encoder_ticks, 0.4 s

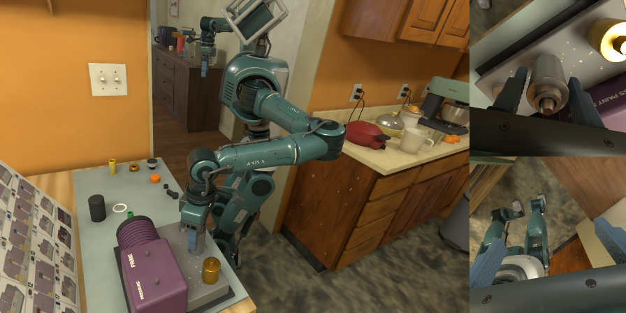R joints -1 123 35 136 -44 86 -125, 252 -243 345, 0 0 -100, 0 -100 0, 110. L joints 92 123 -102 108 86 -81 151, 180 592 111, 0 0 -100, 25 97 0, 50. Torso joints 465. Base. Camera 157 1067 604, -8 -88 -47, -99 1 13
2042,3451,2445,3595,1547,3027,627,110,3096,3445,886,3278,3024,1131,3770,50,465,0,0,2048

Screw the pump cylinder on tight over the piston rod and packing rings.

2040,3450,2443,3598,1544,3024,629,110,3121,3447,871,3277,3012,1122,3804,32,467,0,0,2048
